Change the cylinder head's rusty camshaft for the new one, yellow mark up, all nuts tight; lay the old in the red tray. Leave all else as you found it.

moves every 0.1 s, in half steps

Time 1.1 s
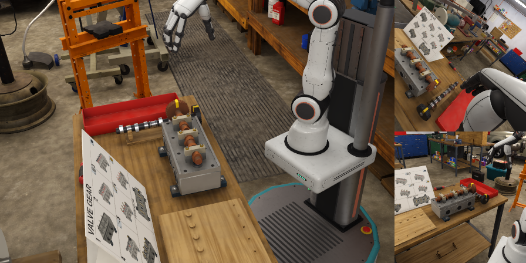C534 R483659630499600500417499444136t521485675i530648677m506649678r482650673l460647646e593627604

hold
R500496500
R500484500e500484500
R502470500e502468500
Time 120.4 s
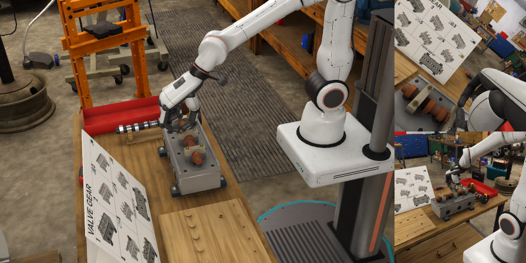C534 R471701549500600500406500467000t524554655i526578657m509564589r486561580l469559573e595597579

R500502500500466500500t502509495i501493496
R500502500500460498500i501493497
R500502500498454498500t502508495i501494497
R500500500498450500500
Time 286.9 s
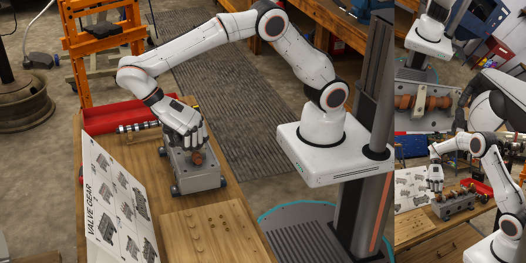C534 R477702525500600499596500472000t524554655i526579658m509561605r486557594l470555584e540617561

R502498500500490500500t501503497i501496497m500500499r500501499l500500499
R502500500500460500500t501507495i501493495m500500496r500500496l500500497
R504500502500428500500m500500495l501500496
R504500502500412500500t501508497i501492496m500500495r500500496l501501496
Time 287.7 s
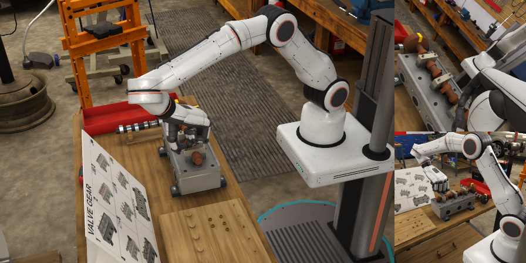C534 R478702525500600498572502569000t524554655i526578657m509562596r486557586l470556578e545616551

R502502502502392500500
R502502502502392500500m500500496r500501496l500501497
R502502502502394502500
R502502502502398502500m500501497l500501498
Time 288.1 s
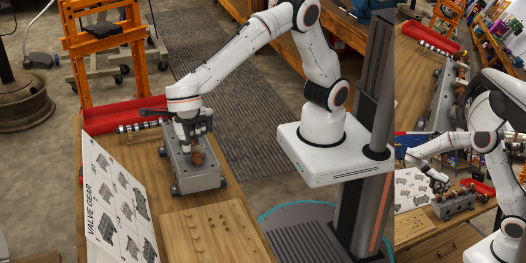C534 R478702526501600499499501600000t524554654i526579657m510562591r486558582l470558574e561607554

R502502502502400500500m500502498r499502498l500501498
R500502502500402500500
R500500502500406500500
R500500502500410502500r500502499
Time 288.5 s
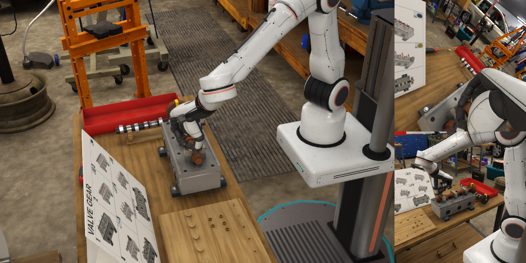C534 R478702527502600500432501573000t524554654i526578657m510564589r486560580l469559572e577599566

R498500502498412502500
R498500502498416502500
R498500502498424502500
R498500500498432502500
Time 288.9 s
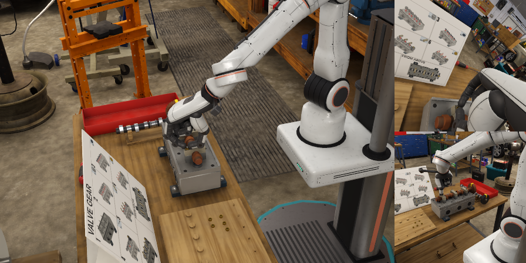C534 R477702527501600501402501518000t524554654i526578657m510564589r486561579l469559572e590597577

R498500500498444502500
R498500500498452502500
R500500500498458500500
R500502500498462500500
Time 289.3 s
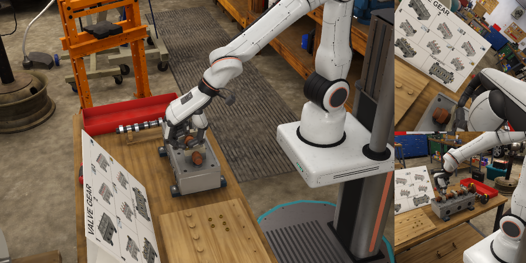C534 R477702527501600501402501478000t524554654i526578657m510564589r486561579l469559572e593597579

R500502500500466502500
R500502500500466502500
R500502500498466500500
R500502500498464498500
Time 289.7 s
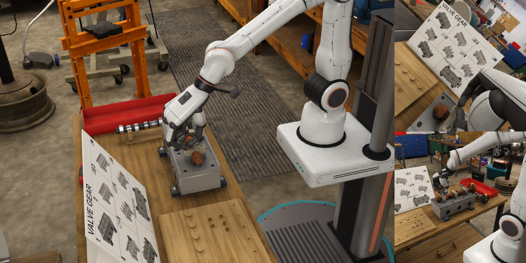C534 R477702527500600501412500453000t524554654i526578657m510564589r486561579l469559572e593597579

R500502500500464498500
R500502500500462500500
R500502498498458500500
R500502500498450498500
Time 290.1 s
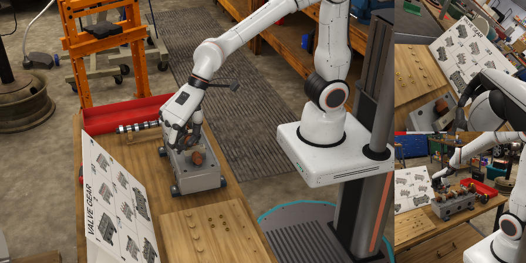C534 R476702527499600501429500429000t524553654i526578657m510564589r486561579l469559572e588597577

R500502500498446498500
R502502500498438498500
R502502500500428498500
R502502500500420498500
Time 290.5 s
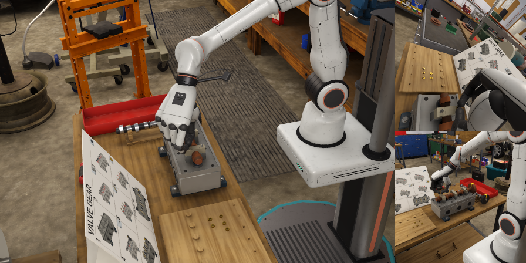C534 R476702526498600501470500405000t524553655i526578657m510564589r486561579l469559572e576598576

R502502498500412498500
R502504500500408496500
R502504500500406496500
R502504500502418496500
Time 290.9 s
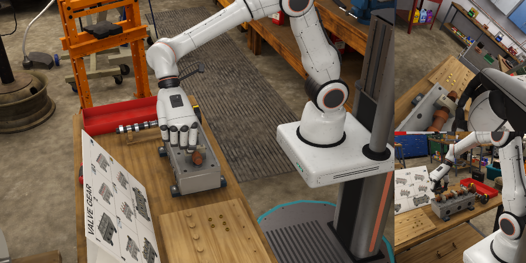C534 R476702525497600499538500408000t524553655i526578657m510564589r486561579l469559572e557605572

R502504500502458496500
R502504502502488494500
hold
hold
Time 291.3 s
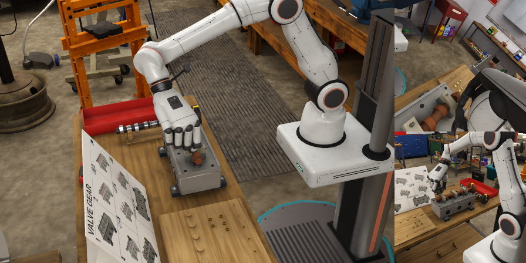C534 R476702525499600498556499417000t524553655i526578657m510564589r486561579l469559572e551608570

R502498502500500502500
hold
R502498502500500500500
hold
